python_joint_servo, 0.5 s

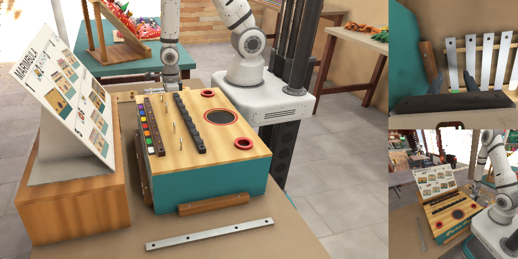R joints 10 31 146 2 3 -8, 352 -53 45, 0 0 -100, -7 -100 0, 49. Torso joints 485. Base. Camera 593 983 609, -27 -80 -53, -95 31 1
arm.servo_j([0.181, 0.549, 2.544, 0.032, 0.046, -0.140])
arm.gripper.move(0.049)
torso.move(0.485)
base.move(0.000, 0.000, 0.000)

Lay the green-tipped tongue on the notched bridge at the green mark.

arm.servo_j([0.180, 0.630, 2.533, -0.007, -0.023, -0.101])
arm.gripper.move(0.032)
